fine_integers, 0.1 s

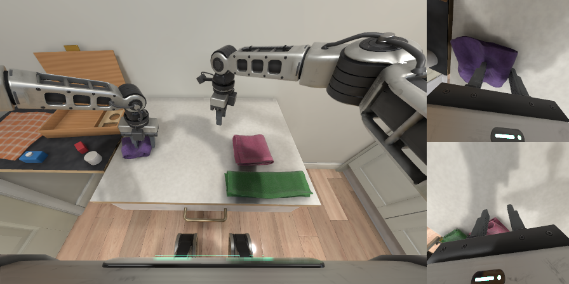R 529 -30 196, 0 1 -100, 94 -34 0, 40. L 447 265 133, -3 19 -98, 14 -97 -19, 48. Base. Head 0 52. Camera 115 0 572, 62 0 -79, 0 -100 0
52911,-2963,19557,-25643,-18038,-31,4035,44682,26470,13254,-29460,-2096,225,4800,0,0,0,8,9069

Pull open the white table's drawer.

52921,-2934,19494,-25642,-18045,-21,4035,44483,27367,12953,-29428,-2088,248,3222,5,0,3,-8,9057
